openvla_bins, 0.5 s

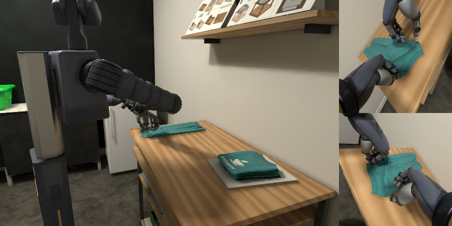R -126 102 1348, 2 96 27, 62 -22 75, 30, tips 15 24 124, 21 69 126, 4 69 125, -13 70 122, -28 72 109. L -181 103 1472, 2 97 26, -98 -3 21, 0, tips 13 -48 122, 22 -47 124, 5 -54 126, -12 -47 121, -28 -49 109. Base. Camera 1300, -1 -97 -26

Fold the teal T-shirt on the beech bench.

127 133 133 128 128 128 80 128 128 128 128 128 128 128 128 128 128 128 128 128 128 128 128 128 128 128 128 128 0 128 128 128 128 128 128 128 128 128 128 128 128 128 128 128 128 128 128
